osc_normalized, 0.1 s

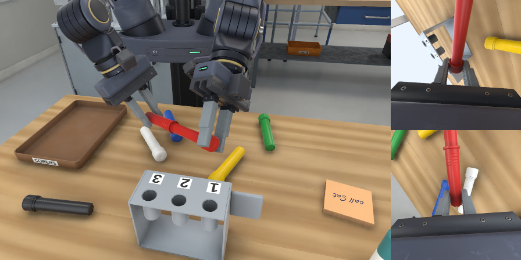R 597 -2 78, -1 43 -90, 72 -63 -30, 21. L 726 129 115, 74 -18 -65, -43 62 -66, 26. Camera 1077 134 389, -81 -7 -58, -7 100 -2

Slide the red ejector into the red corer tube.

[0.000, 0.000, 0.000, 0.000, 0.000, 0.000, 1.00, -0.004, -0.002, 0.000, 0.000, 0.000, 0.000, 1.00]
